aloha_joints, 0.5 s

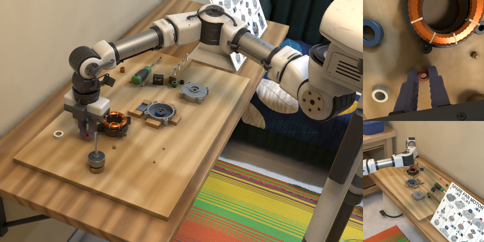R joints 11 97 -99 84 -83 82 -33, 743 294 43, 0 0 -100, -97 -26 0, 17. Torso joints 617. Base. Camera -33 1008 898, 44 -66 -60, -79 -61 9
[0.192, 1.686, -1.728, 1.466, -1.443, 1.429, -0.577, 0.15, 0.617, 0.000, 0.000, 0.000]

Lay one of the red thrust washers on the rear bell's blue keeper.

[0.401, 1.787, -1.635, 1.674, -1.365, 1.489, -0.576, 0.00, 0.617, 0.000, 0.000, 0.000]
